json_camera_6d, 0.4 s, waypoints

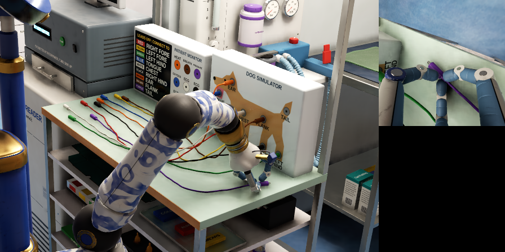R 190 162 1733, 41 73 55, -81 57 -16, 9, tips 0 -15 131, 10 5 131, -9 5 131. Base. Camera 842, 5 -91 -40
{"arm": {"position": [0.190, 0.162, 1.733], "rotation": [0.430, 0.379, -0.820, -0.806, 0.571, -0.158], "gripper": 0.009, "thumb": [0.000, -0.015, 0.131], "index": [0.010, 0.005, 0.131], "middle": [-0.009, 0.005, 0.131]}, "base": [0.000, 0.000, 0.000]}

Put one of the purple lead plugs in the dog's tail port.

{"arm": {"position": [0.191, 0.145, 1.725], "rotation": [0.429, 0.379, -0.820, -0.806, 0.570, -0.158], "gripper": 0.000, "thumb": [0.000, -0.010, 0.129], "index": [0.001, 0.000, 0.126], "middle": [-0.001, 0.000, 0.126]}, "base": [0.000, 0.000, 0.000]}
